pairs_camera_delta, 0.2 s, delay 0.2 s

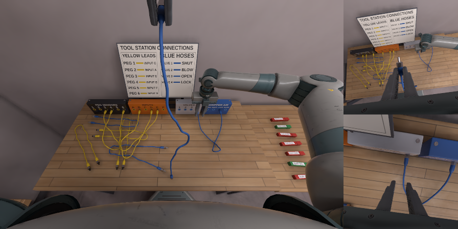R 172 -2 739, 0 62 79, 100 0 0, 30. L -17 -166 195, 0 22 97, 100 0 0, 12. Base. Head 0 52. Camera 701, 0 -61 -79

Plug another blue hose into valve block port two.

R: position x=+0 y=+0 z=+0 rotation rx=+0.0 ry=+0.1 rz=+0.0 | L: position x=+0 y=+0 z=+0 grip=-12 | base forward=+0 left=+0 turn_left=+0.0
